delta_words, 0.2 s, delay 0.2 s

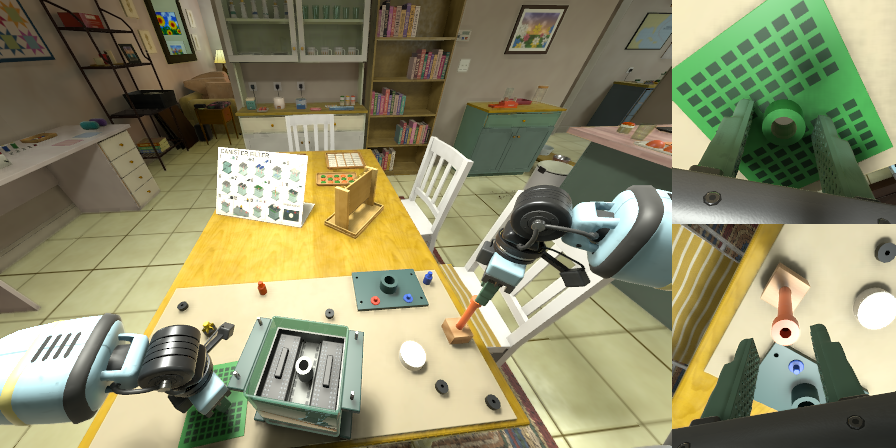R 321 413 287, 0 100 0, -64 0 -77, 40. L -256 589 146, 0 100 0, 82 0 -57, 45. Base. Camera 617, 0 62 78, 100 0 0

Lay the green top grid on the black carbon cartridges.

R right 0 L right 0 close 45 B500500500
